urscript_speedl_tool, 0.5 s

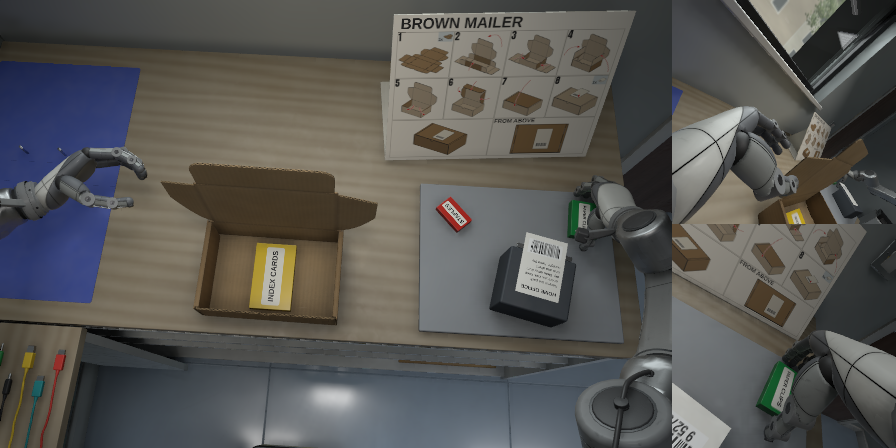R 485 990 358, -1 100 -1, 18 1 98, 95, tips 10 -4 134, 25 107 136, 7 107 135, -12 107 131. L -341 831 359, 96 14 -22, -22 0 -97, 42, tips 14 -22 134, 25 -80 135, 6 -80 135, -11 -80 131. Base. Camera 1882, 0 94 33, 100 0 0

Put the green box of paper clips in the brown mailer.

speedl(in_tool([0.000, 0.003, 0.008, 0.00, 0.00, 0.00]), a=5) # right
rq_move(21) # right
set_thumb([0.000, 0.000, 0.000]) # right
set_index([0.000, 0.000, 0.000]) # right
set_middle([-0.001, 0.002, 0.000]) # right
set_ring([0.000, 0.000, 0.000]) # right
speedl(in_tool([0.000, 0.000, -0.001, 0.00, 0.00, 0.00]), a=5) # left
rq_move(153) # left
set_thumb([0.000, 0.000, 0.000]) # left
set_index([0.000, 0.000, 0.000]) # left
set_middle([0.000, 0.000, 0.000]) # left
set_ring([0.000, 0.000, 0.000]) # left
set_base([0.000, 0.000, 0.000])
